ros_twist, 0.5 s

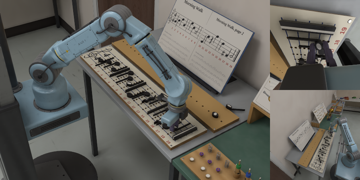R 400 -454 27, 0 0 -100, -94 -33 0, 20. Base. Camera -312 -1283 1038, 42 67 -61, 84 -54 -1

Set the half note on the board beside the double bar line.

twist: {linear: {x: -0.001, y: 0.000, z: -0.023}, angular: {x: 0.00, y: 0.00, z: 0.00}}
gripper: {position: 0.014}
cmd_vel: {linear: {x: 0.000, y: 0.000}, angular: {z: 0.000}}
